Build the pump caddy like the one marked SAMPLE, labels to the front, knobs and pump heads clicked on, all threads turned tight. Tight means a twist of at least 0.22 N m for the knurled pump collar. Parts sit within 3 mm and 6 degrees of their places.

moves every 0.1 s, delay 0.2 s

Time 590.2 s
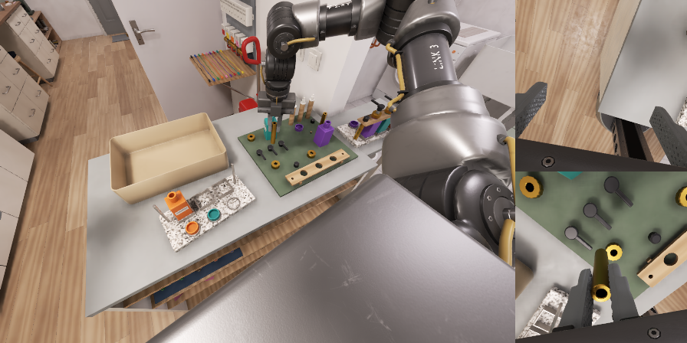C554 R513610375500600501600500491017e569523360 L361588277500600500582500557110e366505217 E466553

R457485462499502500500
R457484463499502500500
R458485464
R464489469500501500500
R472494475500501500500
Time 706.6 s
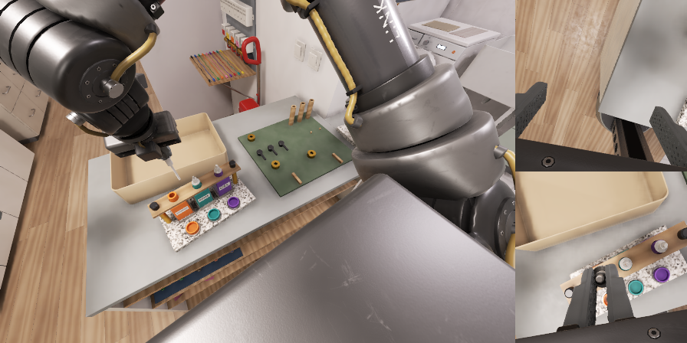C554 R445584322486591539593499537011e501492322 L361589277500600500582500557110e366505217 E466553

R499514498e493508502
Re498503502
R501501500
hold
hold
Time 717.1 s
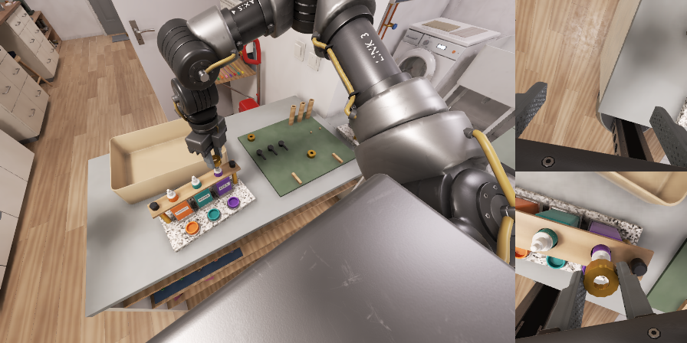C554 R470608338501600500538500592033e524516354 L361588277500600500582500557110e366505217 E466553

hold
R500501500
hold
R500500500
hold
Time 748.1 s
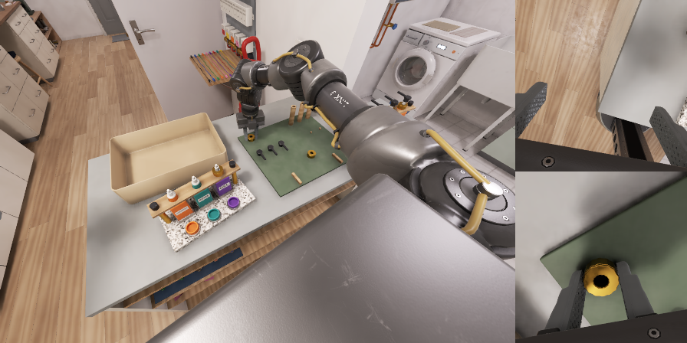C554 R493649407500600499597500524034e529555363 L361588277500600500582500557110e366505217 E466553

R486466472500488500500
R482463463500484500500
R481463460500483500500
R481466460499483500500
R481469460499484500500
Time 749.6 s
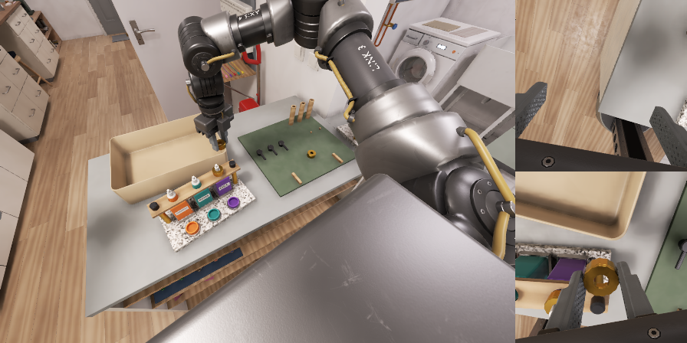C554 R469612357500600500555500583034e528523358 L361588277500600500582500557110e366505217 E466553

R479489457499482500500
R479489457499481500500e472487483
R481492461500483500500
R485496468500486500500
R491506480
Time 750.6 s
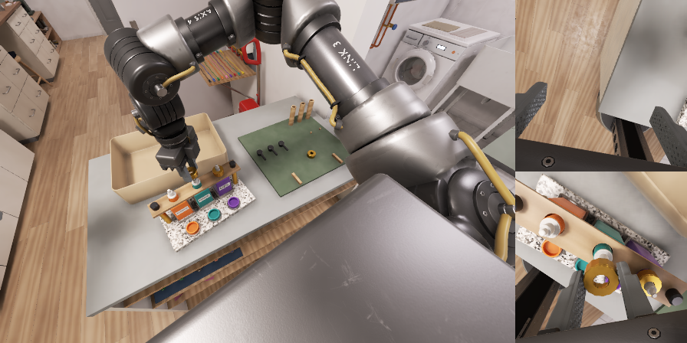C554 R455609326500600500514500599034e508518348 L361589277500600500582500557110e366505217 E466553

R500499499500499500500
hold
hold
hold
R501500500
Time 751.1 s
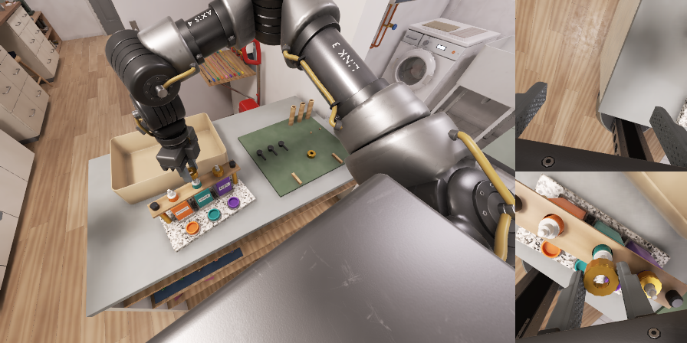C554 R455609327500600500513500599034e508518348 L361589277500600500582500557110e366505217 E466553

hold
R501505500
R500510501501500500500
R500515501
R500517501
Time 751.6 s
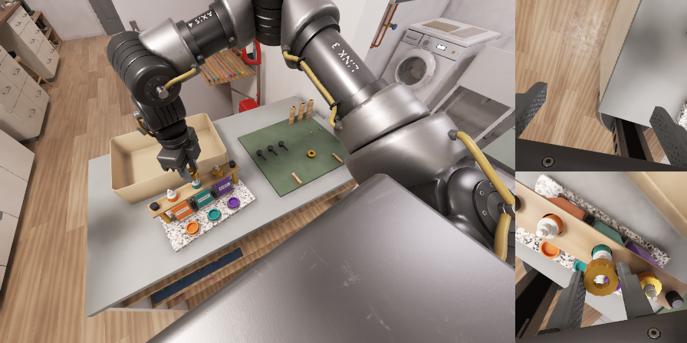C554 R455610327500600500513500599034e508519348 L361589277500600500582500557110e366505217 E466553

R500517500
R500515500
R501512499
R501509500500504501500
R500505500500522501500
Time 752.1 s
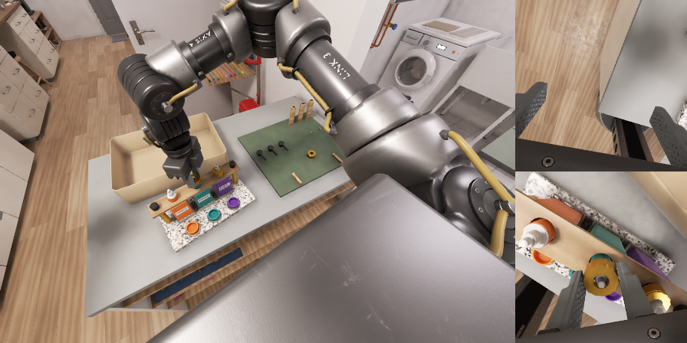C554 R455618327500600500513500599034e506524349 L361589277500600500582500557110e366505217 E466553

R500502500500543500500
R500502500500557500500e499506501
R500502500500560500500e500498499
R500502500500560500500
R500502500500560500500e501504502
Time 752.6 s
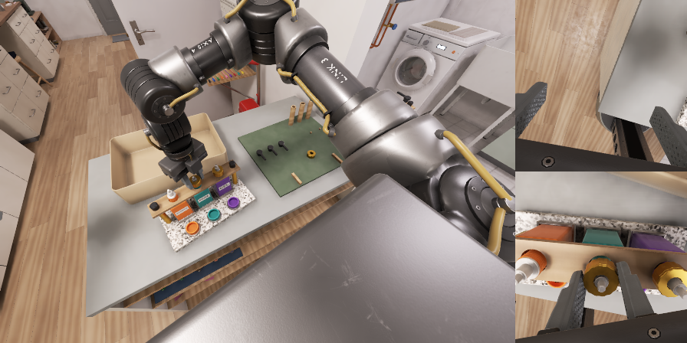C554 R455619327500600500564500577034e506527350 L361589277500600500582500557110e366505217 E466553

R500502500500560500500e500499500
R500502500500561500500e499498499
R500502500500560500500
R500502500500561500500e500500500
R500502500500560500500e501498500
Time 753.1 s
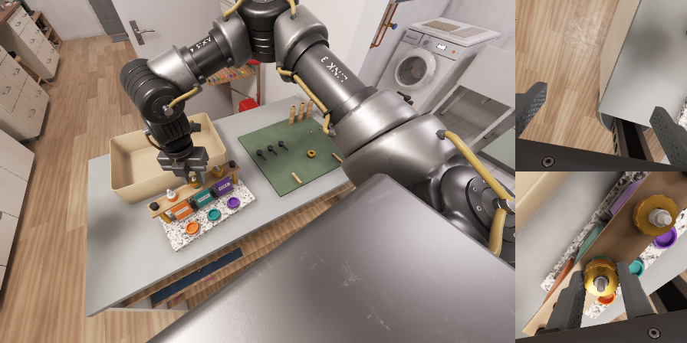C554 R455619327501600500599500488034e506526350 L361589277500600500582500557110e366505217 E466553

R500502500500561500500
R500502500500560500500e500503501
R500502500500560500500e500499500
R500502500500560500500
R500502500500560500500e502506503
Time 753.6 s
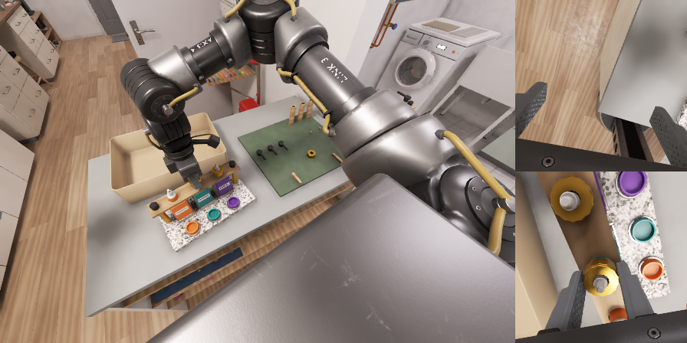C554 R455619327501600500544500410034e506527350 L361588277500600500582500557110e366505217 E466553

R500502500500561500500e502506503
R500502500500557500500e501497500
R500501500500538500500
R500501500500517500500
hold
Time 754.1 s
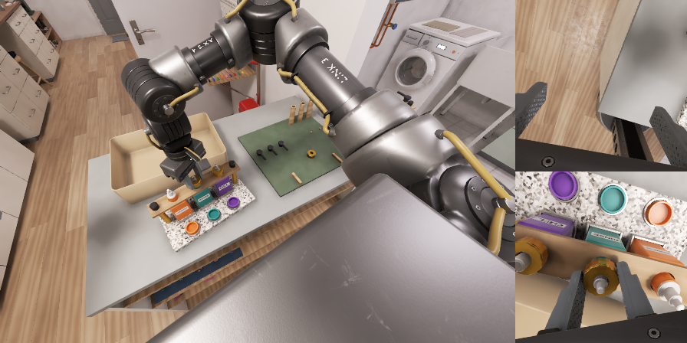C554 R455619327500600500452500413034e506528350 L361589277500600500582500557110e366505217 E466553

hold
R500500500
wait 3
R500501500500500500510
R500501500501497500508
R500501500501478501500
R500501500500456501500
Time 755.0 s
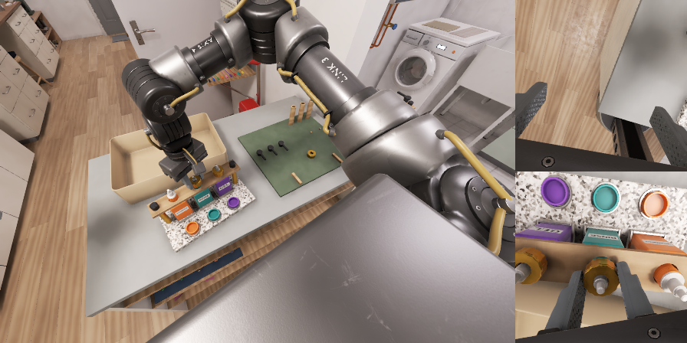C554 R455619327500600500445500416034e507527350 L361589277500600500582500557110e366505217 E466553

R501500500500443500500e499490496
R501500500500440500500
R500499500500439500500
R500500500500439500500e498488494
R500500500500438500500
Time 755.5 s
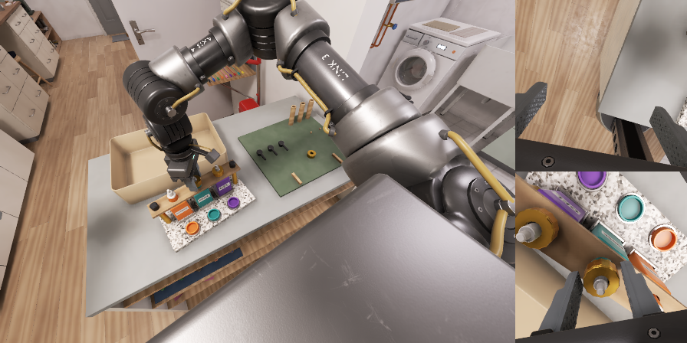C554 R455620327500600500509500400042e506524349 L361589277500600500582500557110e366505217 E466553

R501500500500438500500
R500499500500439500500
R500500500500440500500e497488493
R500500500500440500500
R500500500500439500500
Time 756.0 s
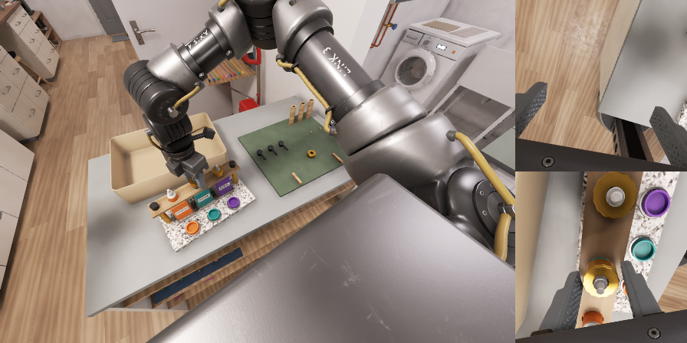C554 R455619327500600499590500456042e505519346 L361589277500600500582500557110e366505217 E466553

R500500500500439500500
R500499500500439501500e497488492
R501500500500439501500
R501500500500439500500
R500500499500439500500
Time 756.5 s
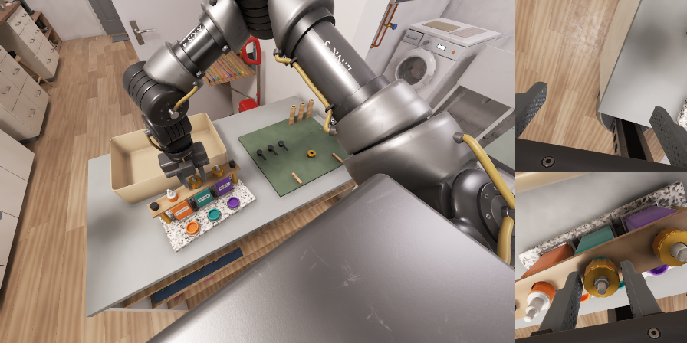C554 R455620327500600500585500553042e504514343 L361589277500600500582500557110e366505217 E466553

R500499500500440500500e499498498
R500499500500439500500
R501500500500439500500e502504503
R500500500500439500500
R500501500500440500500e501502502
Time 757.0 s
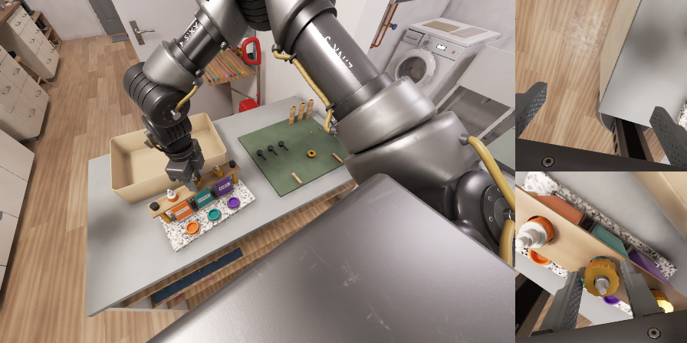C554 R455619327501600500499500600042e503511340 L361589277500600500582500557110e366505217 E466553

R500500500500439500500
R500500500500438500500e500498499
R500499500500439500500e502501502
R500500500500439500500
R500500500500439500500
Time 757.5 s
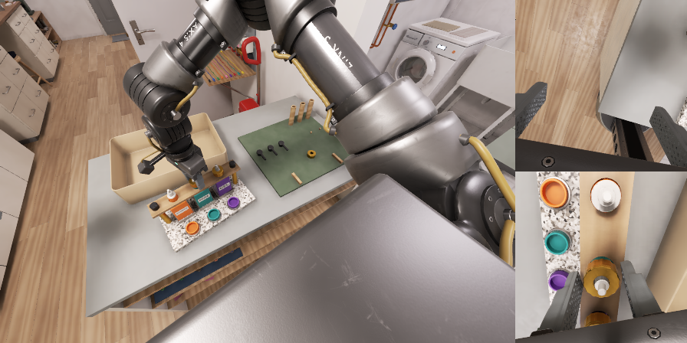C554 R455619327500600500414500552042e502511340 L361589277500600500582500557110e366505217 E466553

R500500500500442500500
R501500500500461500500
hold
hold
R500500501500500500484
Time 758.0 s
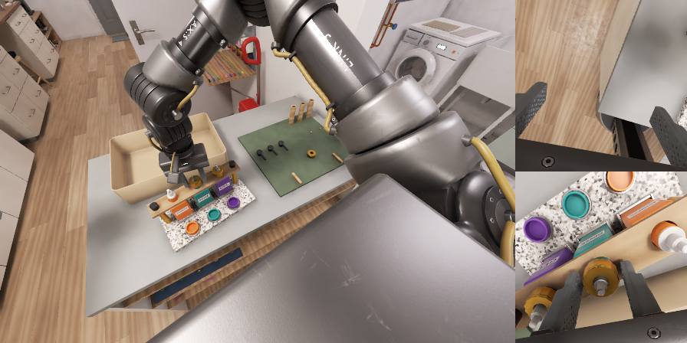C554 R455619327500600500407500462042e502509339 L361589277500600500582500557110e366505217 E466553

hold
hold
hold
R500499499500504500500
R500500499500523500500
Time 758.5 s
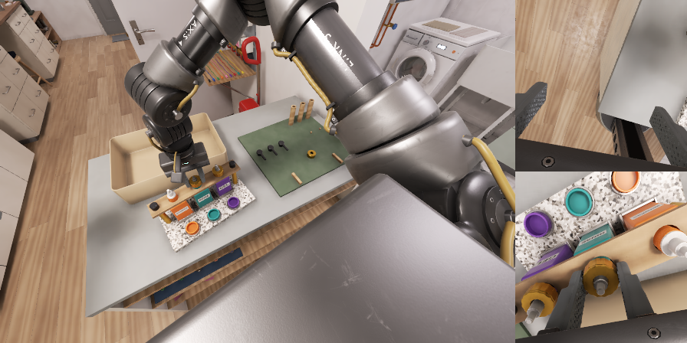C554 R455619327500600500409500460033e502509339 L361589277500600500582500557110e366505217 E466553

R500500499500544500500
R500500500499558500490
R500500500499561501500
R500500500500561501500e504509508
R500500499500560501500
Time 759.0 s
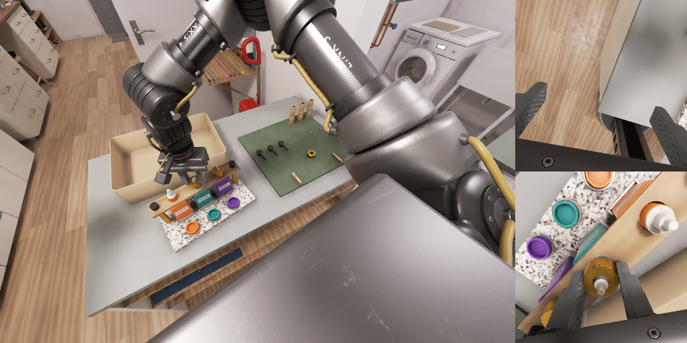C554 R455620327501600501400501506033e503512341 L361589277500600500582500557110e366505217 E466553

R499500499500561500500
R499500500500561500500
R500500500500562500500
R500500500500562501500e504510507
R500500500500561501500
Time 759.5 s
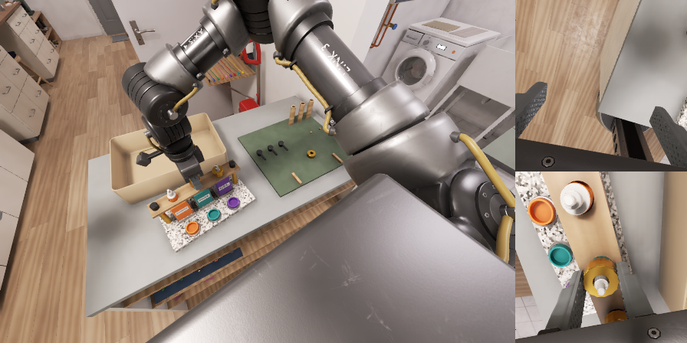C554 R455620327501600500453500588033e504517345 L361589277500600500582500557110e366505217 E466553

R500500500500561501500
R500500500500561500500
R499500500500561500500e501509504
R499500500501561500500
R500500500501561500500
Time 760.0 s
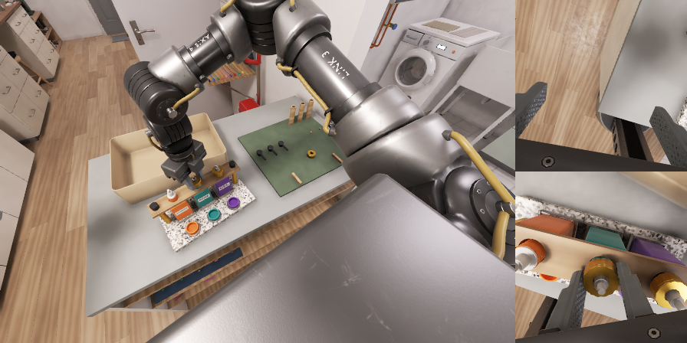C554 R455620327500600499551500586033e506523348 L361589277500600500582500557110e366505217 E466553

R500500500501561500500
R500500501500561500500e502509504
R500500501500561500500e501501501
R500500500500561500500e501498500
R500500500501561500500
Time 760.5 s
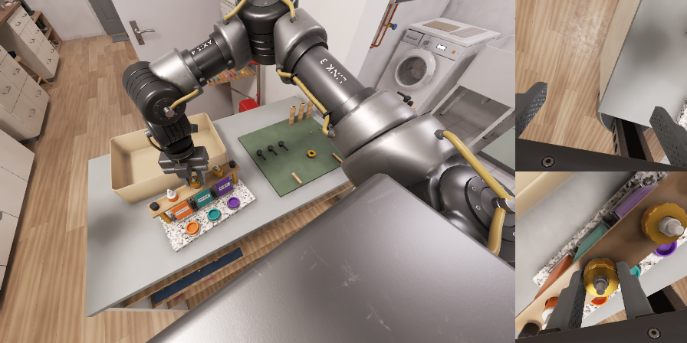C554 R455620327501600500600499501033e506528350 L361589277500600500582500557110e366505217 E466553

R500500500501561500500e500504501
R500500500500562500500e500497499
R500500500500561500500
R500500500500562500500e500500500
R500500500500561500500e500498499
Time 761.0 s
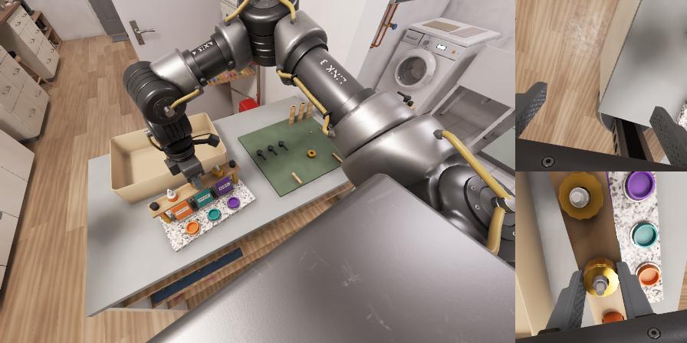C554 R455620327500600500554500416033e507528350 L361589277500600500582500557110e366505217 E466553

R500500500500561500500
R500500500500557500500e501504502
R501500500500539500500
hold
hold
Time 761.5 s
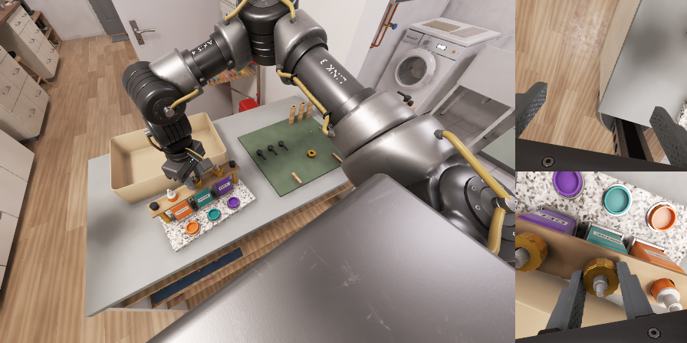C554 R455620327500600500457500410033e506528350 L361588277500600500582500557110e366505217 E466553

hold
R500500500500500500510
R500500500500500500509
hold
hold
R500500500500496500500
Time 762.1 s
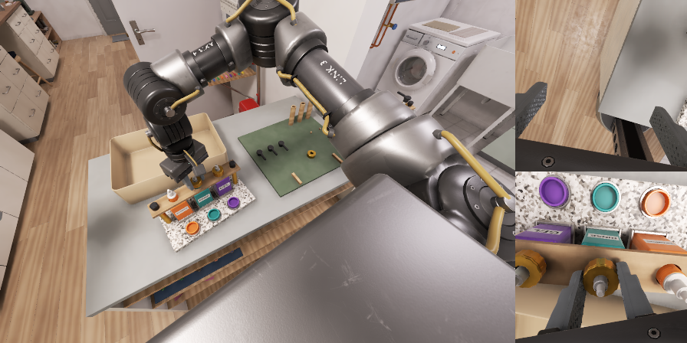C554 R455620327500600500444500417033e507529351 L361589277500600500582500557110e366505217 E466553

R500500500500477500500
R500500499500456500500
R500500499500443500500e499489496
R500499499500439500500
R500499500500439500500
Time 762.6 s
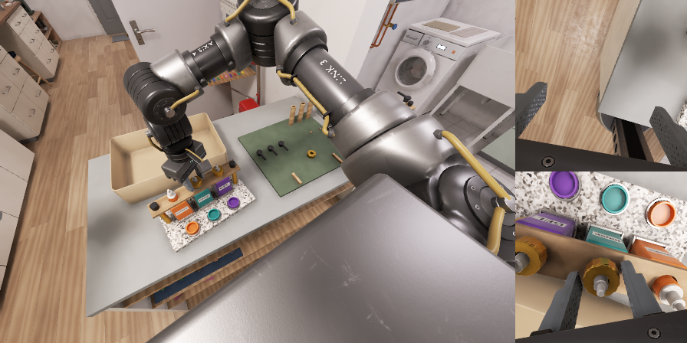C554 R455620327500600500468500405042e506528350 L361589277500600500582500557110e366505217 E466553

R500500500500439500500e499488495
R501500500500439500500
R501500500500438500500
R500500500500439500500e498489495
R500500500500440500500
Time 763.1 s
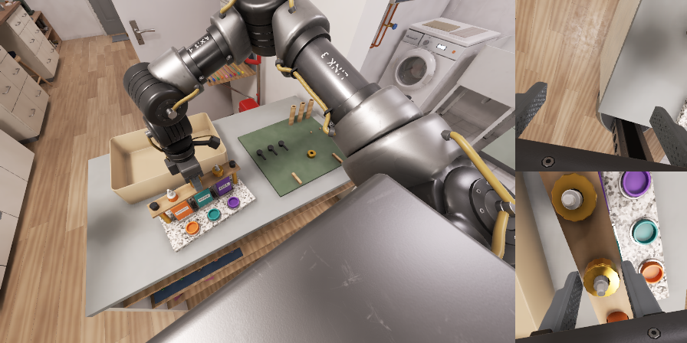C554 R455620327500600500564500423042e505522348 L361588277500600500582500557110e366505217 E466553

R500499500500439500500
R500500500500439500500e497489493
R500499500500439500500
R500500500500438500500
R500499500500439500500e497489492
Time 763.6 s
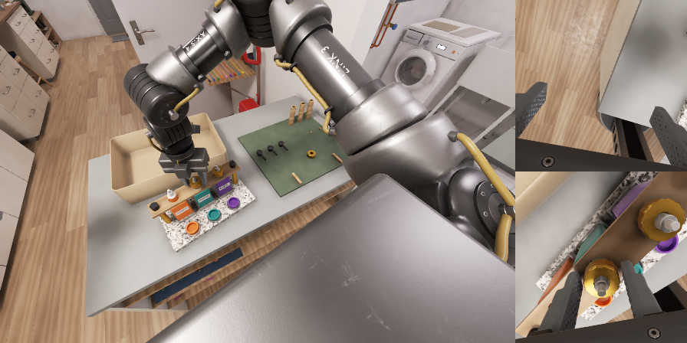C554 R455620327500600500599500514042e504518345 L361589277500600500582500557110e366505217 E466553

R500500500500439500500
R501500500500439500500
R500500500500438500500e500497499
R500500500500438500500
R500500500499439500500e500500500
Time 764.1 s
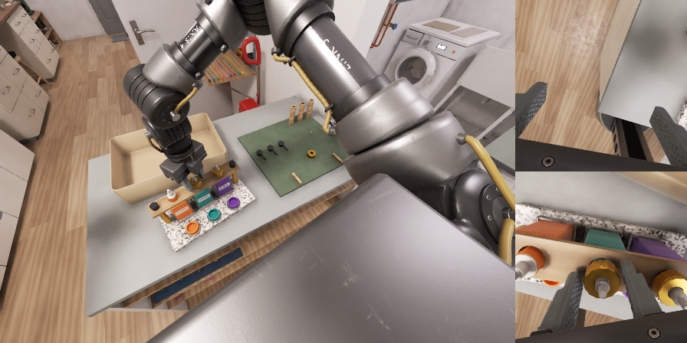C554 R455620327500600500540500592042e502513341 L361589277500600500582500557110e366505217 E466553

R501500500500439500500e501500500
R500500500500439500500
R500499500500439500500e501501501
R500499500500439500500
R500500500500439500500
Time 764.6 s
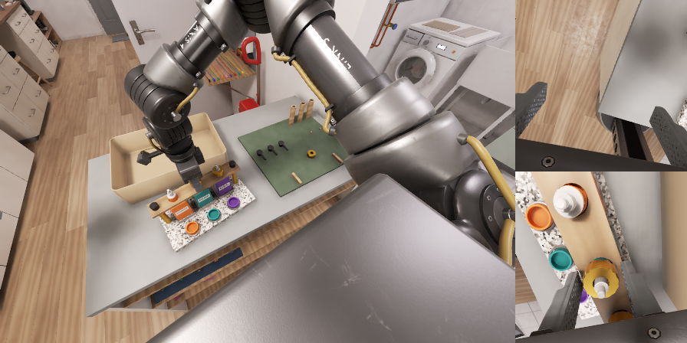C554 R455620327500600500442500581042e502512341 L361589277500600500582500557110e366505217 E466553

R500500500500439500500e501500501
R500500500500439500500
R500500500500443500500
R500500500500462500500
R500500499500483500500
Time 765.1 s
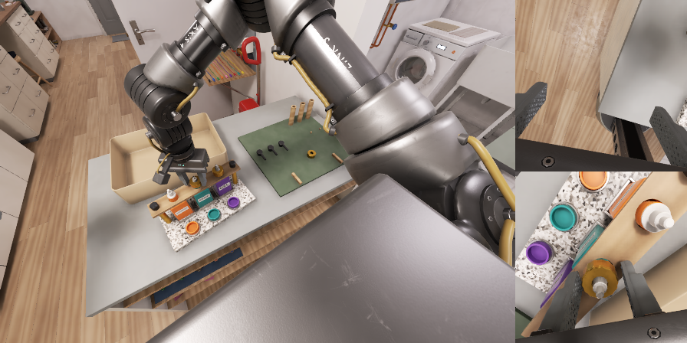C554 R455620327500600500400500492042e503512341 L361589277500600500582500557110e366505217 E466553

R500500499
R501500500500500500484
hold
hold
hold
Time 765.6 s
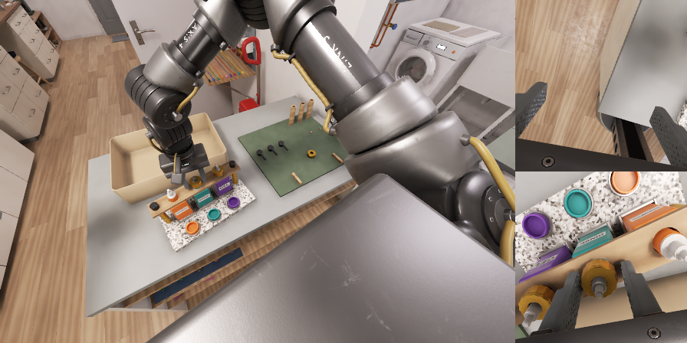C554 R455620327500600500409500459038e502511340 L361589277500600500582500557110e366505217 E466553

R500500500500504500500
R500500500500523500500
R500500500500544500490
R500500500500557500500
R500500500500560500500
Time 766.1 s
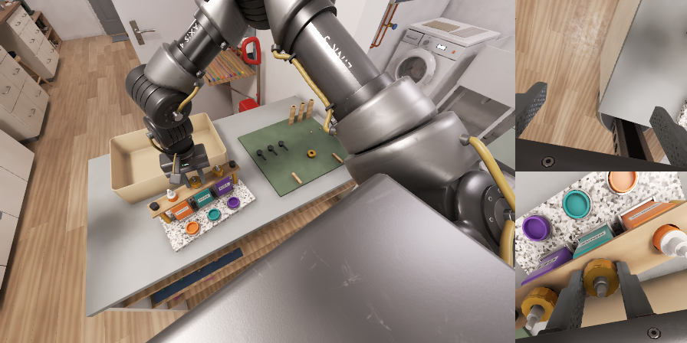C554 R455620327500600500405500469033e502511340 L361589277500600500582500557110e366505217 E466553

R500500500500561500500e503509507
R500500500500562500500
R500500500500561500500
R500500499500561500500
R500500499499561501500e504509507
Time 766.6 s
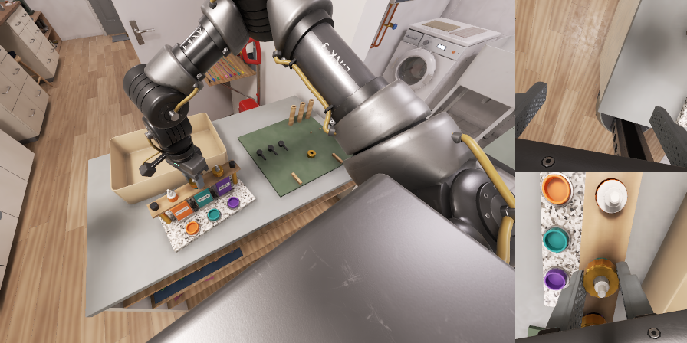C554 R455620327500600501422500563033e504516344 L361589277500600500582500557110e366505217 E466553

R500500499499561501500
R500500499499561501500
R500499499500561500500
R500499499500561500500
R499500500499561500500e503510505
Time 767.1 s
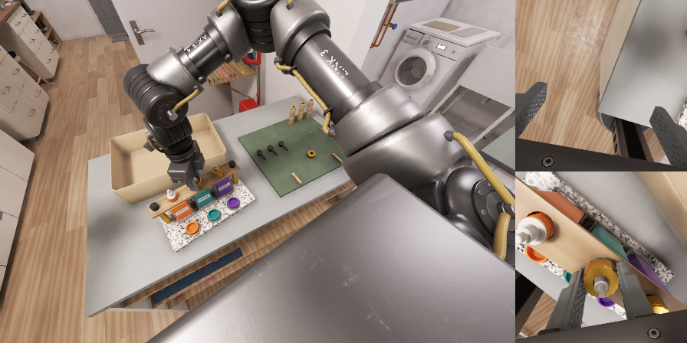C554 R455621327500600500512500599033e505521347 L361589277500600500582500557110e366505217 E466553

R499500500499562501500
R500500499500561501500
R500500499500561501500
R500500499500561501500e502506503
R499500500500561500500e500499500
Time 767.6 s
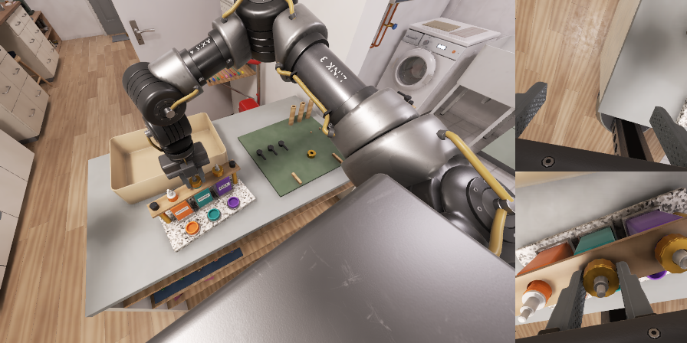C554 R455620327501600500591499541033e506526349 L361588277500600500582500557110e366505217 E466553

R499499500500562500500e500498500
R499499500500562500500e501500501
R500500500500561501500e502497500
R500500500500561501500
R500500500500560501500e502504502
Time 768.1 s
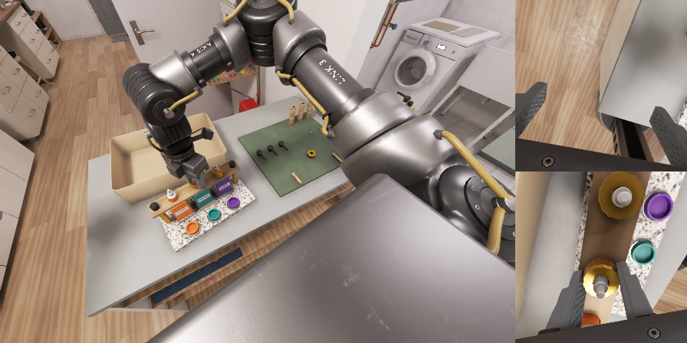C554 R455621327501600500583499444033e506528350 L361589277500600500582500557110e366505217 E466553

R500500500500561500500e500499500
R500500500500561500500
R500499500501562500500e501500501
R500500500501558500500
R500499500500538500500
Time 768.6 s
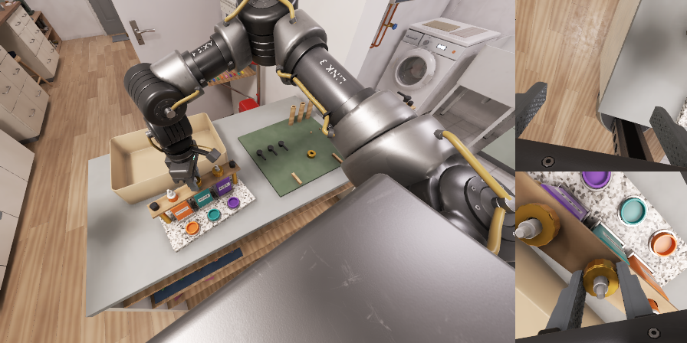C554 R455621327500600499495499400033e506528350 L361589277500600500582500557110e366505217 E466553

R500499501500517501500
R500499500500504501500
hold
hold
hold
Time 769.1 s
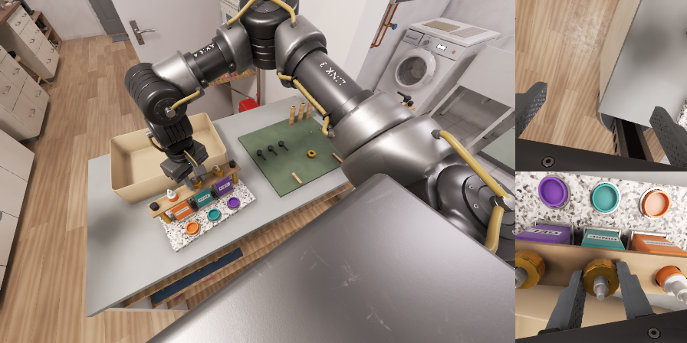C554 R455621327500600499444499417033e507530351 L361589277500600500582500557110e366505217 E466553

hold
R500499500500500500510
R500499500500496500509
R500499500500477500500
R500500500500456500500
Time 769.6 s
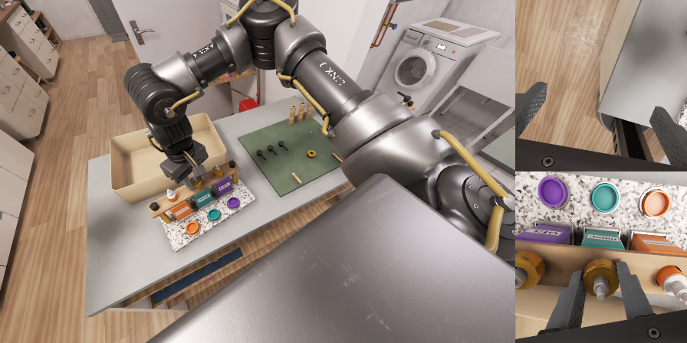C554 R455621327500600500444500417034e507530351 L361589277500600500582500557110e366505217 E466553

R500500500500443500500e497490495
R500500500500440500500
R500500500500439500500
R501500500500439500500e499488495
R501500500500439500500
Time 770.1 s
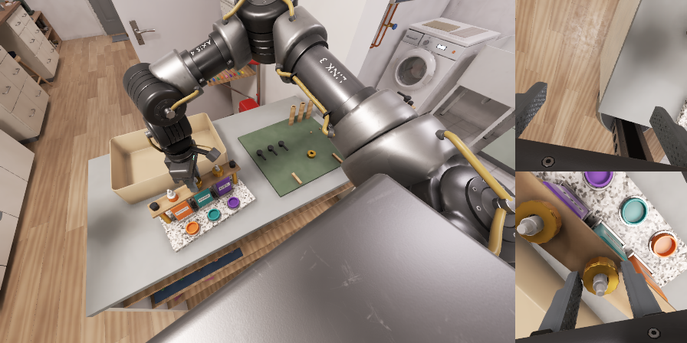C554 R455621327500600500519500402042e506527349 L361589277500600500582500557110e366505217 E466553

R500499500500439501500
R500499500500439501500e498490495
R500500500500439500500
R500500500500439500500
R500500500500439500500e497488493
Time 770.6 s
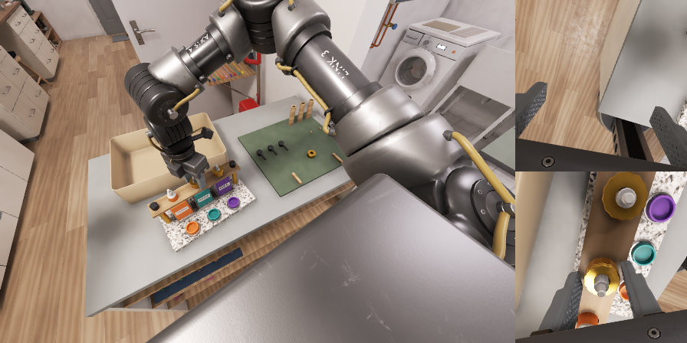C554 R455621327500600500594500465042e505522347 L361589277500600500582500557110e366505217 E466553

R500500500500439501500
R500500500500438501500
R500500500500438500500e496489492
R500499500501439500500
R500499500500439500500
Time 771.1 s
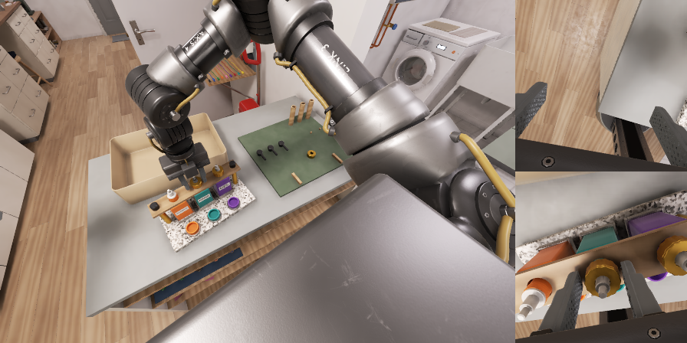C554 R455621327500600499579500561042e504517344 L361589277500600500582500557110e366505217 E466553

R501500500500439500500
R501500500500439500500e500497498
R501500500500438500500
R500500500500439500500e501502502
R500500500500439500500
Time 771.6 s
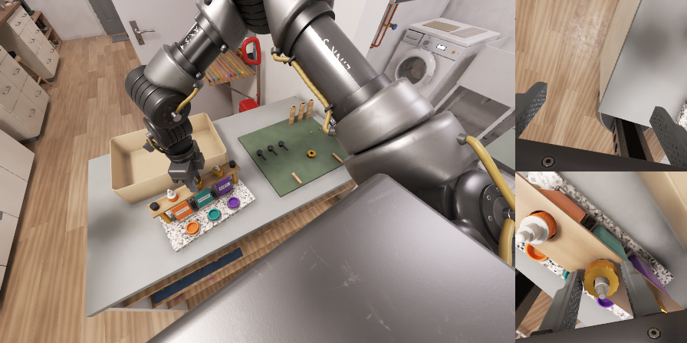C554 R455621327500600500489500599042e502512341 L361589277500600500582500557110e366505217 E466553

R500500500500439500500
R500500500500438500500e501501501
R500499500500439500500
R500500500500440500500e502504503
R500500501500439500500
